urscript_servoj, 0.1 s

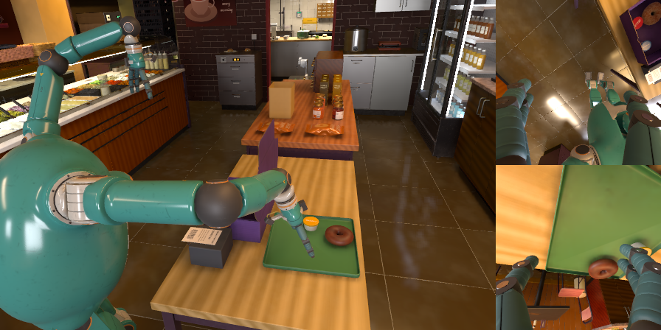R joints 86 84 -87 96 79 -58 -24, 545 -431 100, 35 -12 -93, 48 88 6, 115, tips 0 -67 146, 12 66 146, -12 65 146. L joints -19 146 56 77 137 -106 120, 395 283 467, 0 0 -100, 0 -100 0, 126, tips 0 75 145, 12 -74 147, -12 -74 147. Torso joints 474. Base. Camera -91 -983 751, 56 71 -43, 77 -63 -4
servoj([1.4945, 1.4685, -1.5269, 1.6734, 1.3828, -1.0088, -0.4123]) # right
rq_move(22) # right
set_thumb([0.000, -0.067, 0.146]) # right
set_index([0.012, 0.066, 0.146]) # right
set_middle([-0.012, 0.065, 0.146]) # right
servoj([-0.3297, 2.5535, 0.9755, 1.3440, 2.3921, -1.8512, 2.0955]) # left
rq_move(0) # left
set_thumb([0.000, 0.075, 0.145]) # left
set_index([0.012, -0.074, 0.147]) # left
set_middle([-0.012, -0.074, 0.147]) # left
set_torso([0.474])
set_base([0.000, 0.000, 0.0000])

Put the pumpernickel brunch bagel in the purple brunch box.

servoj([1.4883, 1.3218, -1.5046, 1.4625, 1.3612, -0.9814, -0.4722]) # right
rq_move(23) # right
set_thumb([0.000, -0.068, 0.145]) # right
set_middle([-0.012, 0.066, 0.146]) # right
servoj([-0.3323, 2.5547, 0.9750, 1.3420, 2.3927, -1.8504, 2.0940]) # left
